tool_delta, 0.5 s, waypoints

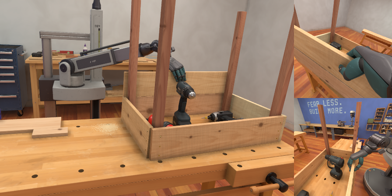R 215 280 1321, 38 92 14, 52 -8 -85, 11, tips 20 47 116, 21 75 124, 4 71 125, -13 68 120, -27 67 108. Camera 508, 2 30 95, 100 -7 0

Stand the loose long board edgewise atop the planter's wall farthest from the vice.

R499500505501500500504t499498500i500502500m500502500r500502500l500501500
